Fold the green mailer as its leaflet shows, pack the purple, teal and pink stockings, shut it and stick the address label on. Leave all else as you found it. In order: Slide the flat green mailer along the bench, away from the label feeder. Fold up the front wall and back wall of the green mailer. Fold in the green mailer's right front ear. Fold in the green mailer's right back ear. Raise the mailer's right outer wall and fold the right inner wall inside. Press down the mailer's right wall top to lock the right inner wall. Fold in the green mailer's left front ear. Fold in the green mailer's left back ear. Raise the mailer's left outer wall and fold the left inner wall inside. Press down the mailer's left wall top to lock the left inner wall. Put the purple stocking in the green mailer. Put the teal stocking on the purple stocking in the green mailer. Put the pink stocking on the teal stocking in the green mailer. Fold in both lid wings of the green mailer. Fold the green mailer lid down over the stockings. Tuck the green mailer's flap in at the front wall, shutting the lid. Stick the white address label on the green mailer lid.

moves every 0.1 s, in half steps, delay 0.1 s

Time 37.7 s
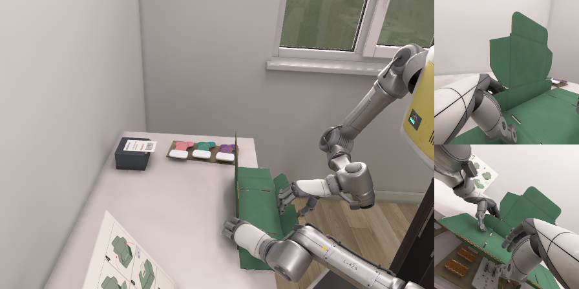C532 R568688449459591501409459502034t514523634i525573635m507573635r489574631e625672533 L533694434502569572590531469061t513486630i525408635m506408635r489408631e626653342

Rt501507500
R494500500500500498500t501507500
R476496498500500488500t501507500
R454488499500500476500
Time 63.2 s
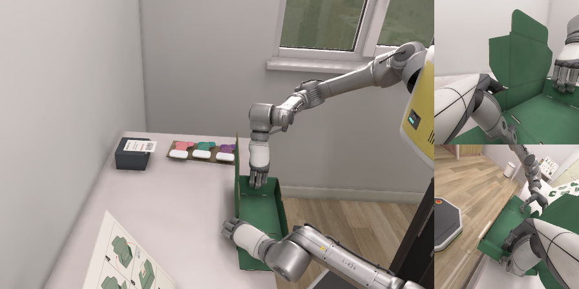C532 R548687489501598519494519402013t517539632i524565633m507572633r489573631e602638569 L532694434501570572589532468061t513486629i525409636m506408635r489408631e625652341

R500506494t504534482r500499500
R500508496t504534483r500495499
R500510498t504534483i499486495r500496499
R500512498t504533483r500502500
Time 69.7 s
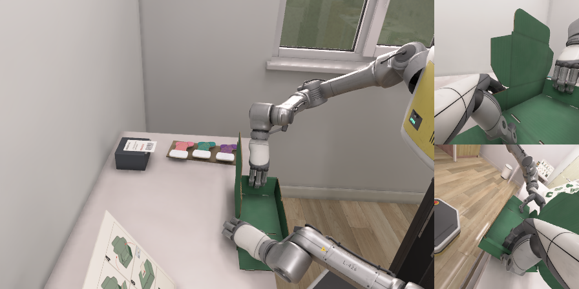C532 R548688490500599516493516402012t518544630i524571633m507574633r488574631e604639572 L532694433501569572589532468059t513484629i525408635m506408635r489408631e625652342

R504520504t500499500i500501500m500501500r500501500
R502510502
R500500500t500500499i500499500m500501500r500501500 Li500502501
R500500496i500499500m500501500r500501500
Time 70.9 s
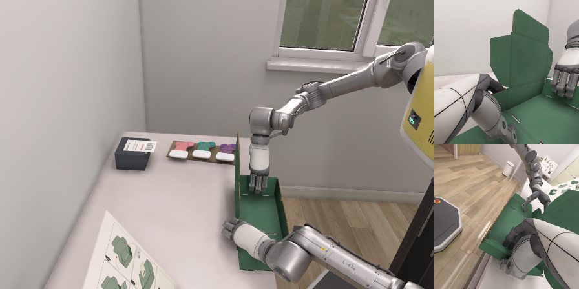C532 R549691489501598519493519402026t516535631i524578634m507578633r488578631e603640569 L532694433501569572589532468060t513485629i525409636m506408635r489408631e625652341

R500510494
Rt499494501r501500500
Rt499495500i500496500m500496500
Rt499496500
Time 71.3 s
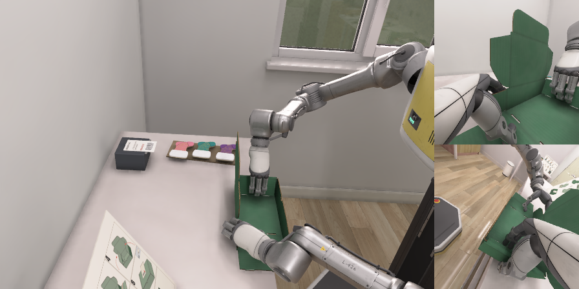C532 R549692488501598519493519402039t515527634i525581635m507582635r489578631e603641569 L532694433501569572589531468060t513485629i525408635m506408635r489408631e625652341

Rm500497500
Rm500497500r499500500
Rt500501500i500499500m499500500r499498500 Li500502501
R498502500t501504500r500495500
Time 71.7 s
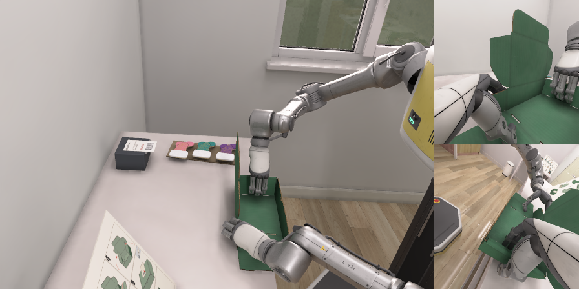C532 R549692488501598519493519402039t514524634i525578636m507579635r489578631e603641569 L532694433501569572589531468060t513485629i525408635m506408635r489408631e625652341

Ri499500500r500495500
R496502498i499500500r500501500
Rt500503501i500500499m501500500r500501500
Ri501500500
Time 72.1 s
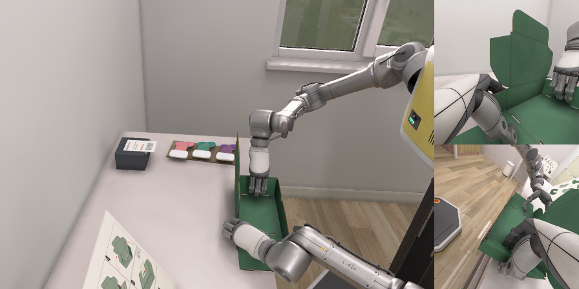C532 R548692487501598519493519402035t515528634i524578635m506580635r489577631e603641568 L532694433501569572589532468060t513485629i525408636m506408635r489408631e625652341

Rt501503500
Rt501505500i500501500
Li500501499
Rt500502499i500498500m500499500r500499500
Rt502518494i499488498m499494499r500496499
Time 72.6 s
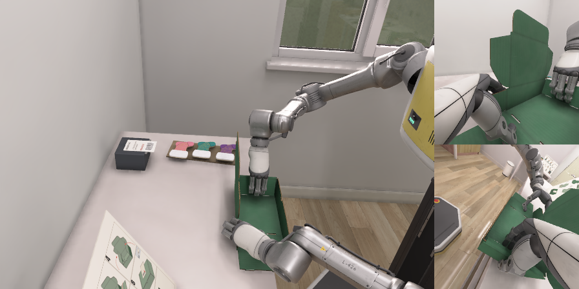C532 R548692487501598519493519402032t515531635i525579635m507580635r489577632e603641568 L532694433501569572589532468060t513485629i525408635m506408635r489408631e625652341

Rt504533486i498479495m499489497r500494498
R500500500t505541480i498477493m499488496r500493498
Rt504537481i498482494m500492497
R500500498t504538481i498480493m500490497
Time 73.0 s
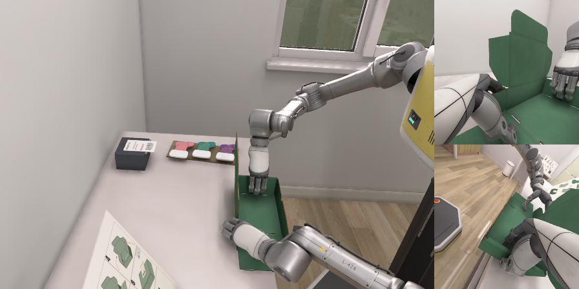C532 R548692488501598519493519402019t517537633i524572634m506574634r489573630e603641569 L532694433501570572589531468060t513485629i525408635m506408635r489408631e625652341

Rt504537481m500490497 Li500502501
R500502498t503536481r500496499
R500502498t503535482
R500500498t503534483m500494498r500496500 Li501502500
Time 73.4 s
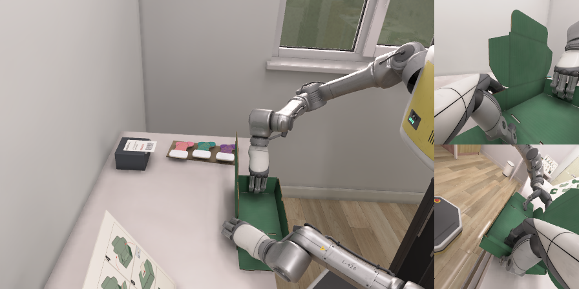C532 R548693489501598519493519402011t517541631i524568633m506570633r489570630e604641569 L532694433501570572589531468061t513485629i524408636m506408635r489408631e625652341

R500500498t503534483i499482494m500493498
R500500498t502533483i499483494m500493498
R500500498t502532483i498484494m500494498r500497500
R500500498t501532483i497482493m500493498r500496499
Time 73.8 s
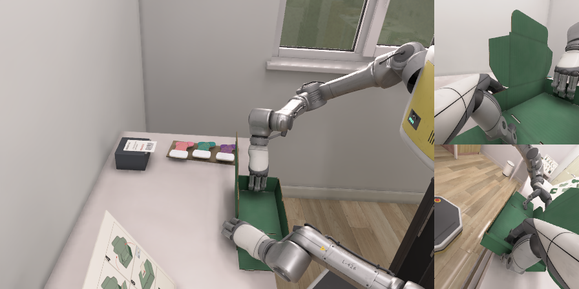C532 R548693490501598519493519402004t518545631i525565633m506567633r489568630e604640570 L532694433501570572589531468061t513485629i525408636m506408635r489408631e625652341

R500500500t501531483
R500500502t501531483m499492497r500495499
R500500504t501532483i499480492m499491497
R500500506t500531483
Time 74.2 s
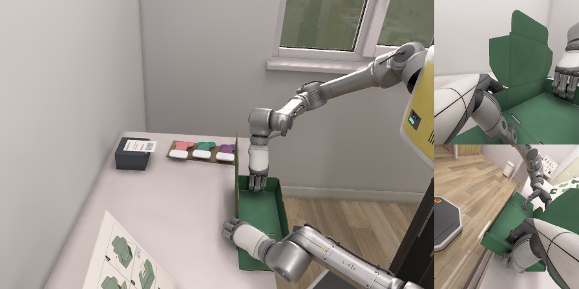C532 R548693490501598518493518402004t518546631i524566634m506567633r489568631e604640570 L532694433501569572589531468060t513485629i525408636m506408635r489408631e625652341

R500500508t500531483r500494498
R500502508t500531483m500490496r500493498
R500502508t499530484 Li500503499
Rt499530484r500493497
R500502508t499530484r500492497
Rt498530484
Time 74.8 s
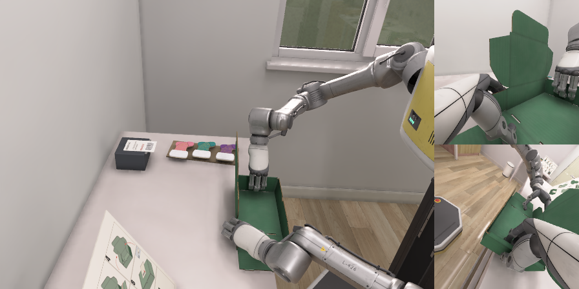C532 R548692491501598518493518402004t518547632i526566634m507568634r489568631e605640571 L532694433501569572590531468060t513485629i525408635m506408635r489408631e626652341

Rt498520490i497486495m500493497r500495498
Rt499505498i499497499m500498499r500499500
Rt500499500i501500500m499500500r500501500 Li500503501
Ri501500500m499500500
Rt500499500r500500499
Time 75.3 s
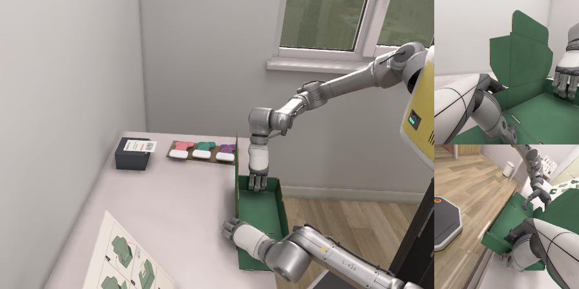C532 R548692491501598518493518402008t518546632i527570635m506571635r489571631e605640571 L532694433501569572589531468060t513485629i525408636m506408635r489408631e625652341

Rt500499500i500499499m500499499 Li499503500
Rt499496500i500501499m501502499r500502500
Rt498487501i499506500m501507500r500506500
Rt497481502i499511500m501512501r500510500 Li500503500
Rt497483502i498512500m500513501r500510500
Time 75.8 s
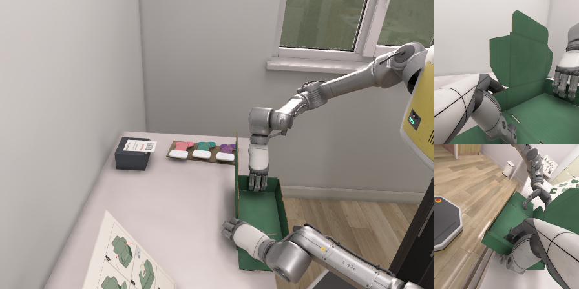C532 R548692492501598519493519402022t517537632i527575635m507576634r489576631e605640571 L532694433501569572589532468060t513485629i524408636m506408635r489408631e625652341

Ri498506500m500505500r500504500
Rt499495500i499500500m499499500r500499500
Ri500497500m499496500r500496500
Rt500499500i500496500m500496500 Li501503500
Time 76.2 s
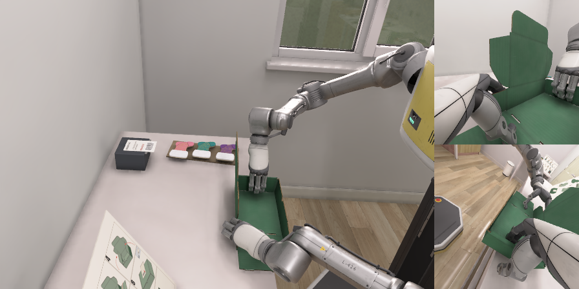C532 R548693492501598519493519402043t514524634i525583635m507584635r489582631e605640571 L532694433501569572589532468060t513485629i524408636m506408635r489408631e625652341

R500498498m500497500
R500498496m500497500
R500498494
R500500492
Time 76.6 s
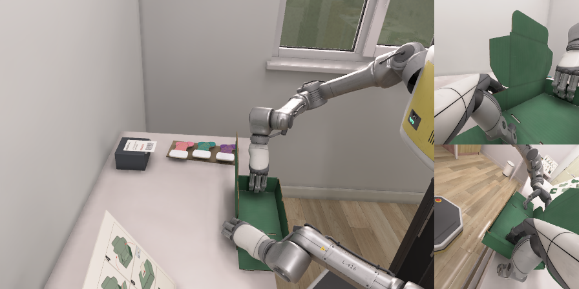C532 R549692492501598519493519402040t514523634i525579635m506580635r489579631e605640571 L532694433501569572589532468060t513485629i525408636m506408635r489408631e625652341

R500500490 Li500503499
R500498490
R500498492
R500500492
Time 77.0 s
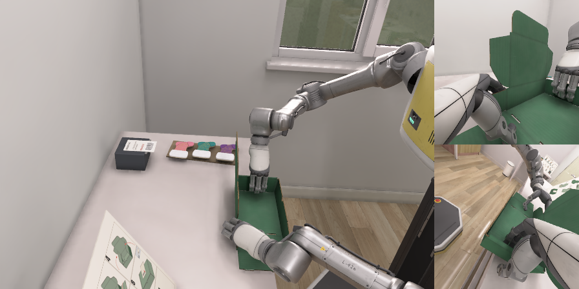C532 R549692490501598519493519402040t514523634i525579635m506579635r489579631e604640570 L532694433501569572589531468060t513485629i525408635m506408635r489408631e625652341

R500500492
hold
Li500503501
hold
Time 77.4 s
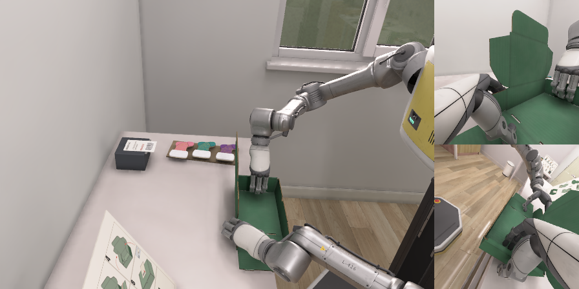C532 R549692488501598519493519402040t514523634i525579635m506579635r489579631e603640569 L532694433501569572589531468060t513485629i525408636m506408635r489408631e625652341

hold
R500494500490504500500t499496500i500503500m500504500r500504500
R502488502480506502500t499493500i500507500m500507500r500507500
R504486506476506502500t498490500i500509501m500510501r500510500
R506486504476506502500t498490500i500509501m500509501r500509500
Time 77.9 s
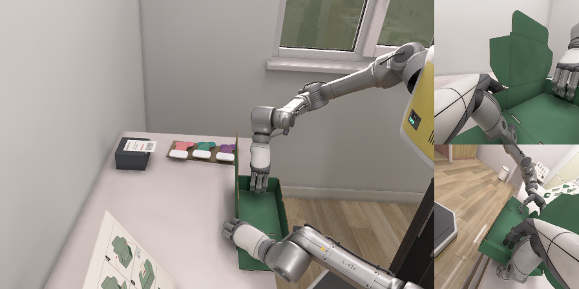C532 R549690488501600510490510401050t513518634i525584635m506584635r489585631e606641572 L532694433501569572589532468060t513485629i525408636m506408635r489408631e625652341

R504486502476506504500t499494500i500506500m500506500
R504486502476506502500
R504486504476506502500t500499500
R504488504476508502500
